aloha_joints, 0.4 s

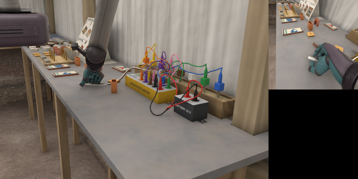R joints -5 78 18 110 -54 -34 22, 340 289 4, -36 35 -87, 69 73 0, 10, tips 18 29 107, 18 65 108, 7 44 74, -10 40 66, -21 39 60. Torso joints 868. Base. Camera 28 -824 352, 43 85 -31, 89 -45 1
[-0.083, 1.356, 0.312, 1.912, -0.936, -0.589, 0.387, 0.11, 0.018, 0.029, 0.107, 0.018, 0.065, 0.108, 0.007, 0.044, 0.074, -0.010, 0.040, 0.066, -0.021, 0.039, 0.060, 0.868, 0.000, 0.000, 0.000]

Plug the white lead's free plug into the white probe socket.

[-0.098, 1.384, 0.307, 1.893, -0.910, -0.600, 0.372, 0.11, 0.017, 0.028, 0.107, 0.017, 0.064, 0.108, 0.007, 0.044, 0.074, -0.010, 0.041, 0.065, -0.022, 0.039, 0.059, 0.868, 0.000, 0.000, 0.000]
